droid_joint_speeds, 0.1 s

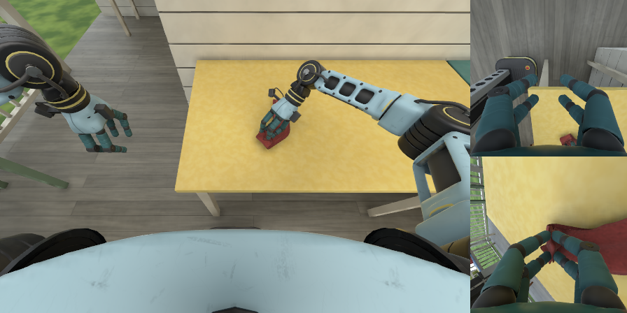R joints 73 38 -87 76 -65 79 -92, 477 -113 845, -32 49 -81, 45 -68 -58, 0, tips 19 -4 132, 19 12 131, -19 14 130, -19 -2 130. L joints 111 83 -103 129 -83 94 46, 362 308 971, 0 0 -100, 100 0 0, 32, tips 18 25 131, 19 -24 131, -19 -24 131, -19 24 131. Torso joints 661. Base. Head 0 62. Camera 118 1 1342, 47 0 -88, 0 -100 0

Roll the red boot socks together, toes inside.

[-0.09, -0.09, 0.06, -0.29, 0.13, 0.11, -0.26, 1.00, 0.000, 0.000, 0.000, 0.000, 0.000, 0.000, 0.000, 0.000, 0.000, 0.000, 0.000, 0.000, 0.00, 0.00, 0.00, 0.00, 0.00, 0.00, 0.00, 0.71, 0.000, 0.000, 0.000, 0.000, 0.000, 0.000, 0.000, 0.000, 0.000, 0.000, 0.000, 0.000, 0.000, 0.000, 0.000, 0.00, 0.00, 0.00]
